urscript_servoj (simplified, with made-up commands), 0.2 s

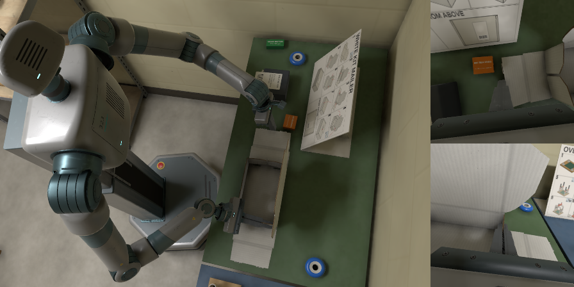R joints -8 23 -34 103 -48 -52 78, 534 -262 43, 86 -23 -45, -26 -97 0, 2. L joints 29 25 -50 92 36 -80 30, 584 139 41, 18 -14 -97, -27 -96 9, 0. Torso joints 911. Camera 572 -473 1483, -15 36 -92, 98 -3 -17
right: servoj([-0.1472, 0.4029, -0.5851, 1.7896, -0.8304, -0.9010, 1.3602])
right: rq_move(251)
left: servoj([0.5122, 0.4404, -0.8729, 1.6076, 0.6324, -1.4017, 0.5286])
left: rq_move(255)
set_torso([0.911])

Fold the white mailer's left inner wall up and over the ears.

right: servoj([-0.1493, 0.3943, -0.5834, 1.7716, -0.8646, -0.8882, 1.3837])
right: rq_move(255)
left: servoj([0.5154, 0.4570, -0.8501, 1.6316, 0.7222, -1.3792, 0.5144])
